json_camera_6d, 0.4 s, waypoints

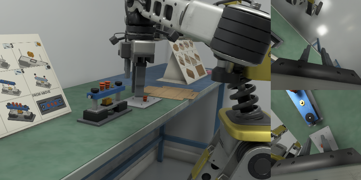R -14 -52 1173, -6 97 22, -73 -19 66, 34. L 5 0 752, -5 97 22, 17 23 -96, 36. Base. Camera 331, 5 -97 -22
{"right": {"position": [-0.014, -0.052, 1.173], "rotation": [-0.683, 0.119, -0.720, -0.728, -0.189, 0.659], "gripper": 0.034}, "left": {"position": [0.005, 0.000, 0.752], "rotation": [0.984, 0.015, 0.175, 0.168, 0.226, -0.960], "gripper": 0.036}, "base": [0.000, 0.000, 0.000]}

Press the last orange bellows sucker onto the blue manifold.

{"right": {"position": [0.043, -0.012, 1.271], "rotation": [-0.677, 0.123, -0.726, -0.734, -0.187, 0.653], "gripper": 0.034}, "left": {"position": [0.005, 0.000, 0.752], "rotation": [0.984, 0.016, 0.176, 0.168, 0.225, -0.960], "gripper": 0.036}, "base": [0.000, 0.000, 0.000]}
